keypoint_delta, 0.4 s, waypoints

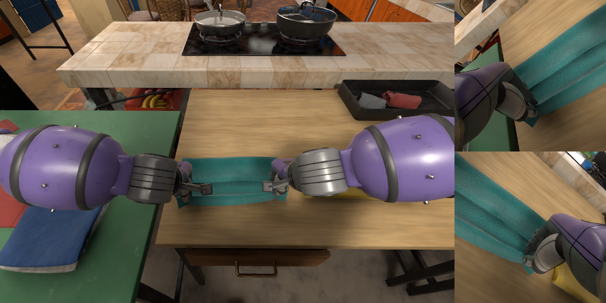R 132 469 272, 0 100 -10, -4 10 99, 0, tips 16 42 122, 21 58 125, 4 55 124, -12 53 121. L -105 467 262, 0 100 -9, 4 -9 -99, 0, tips 14 -36 125, 20 -51 126, 4 -50 125, -12 -47 121. Base. Head 0 49. Camera 1305, 0 75 66, 100 0 0

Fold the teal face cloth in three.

R499490517502495482502498482t501514494i499488496m500496498r500500500 L500490517500496482500499482t504473489i499514494m501506496r500500500 B500500500 E500500
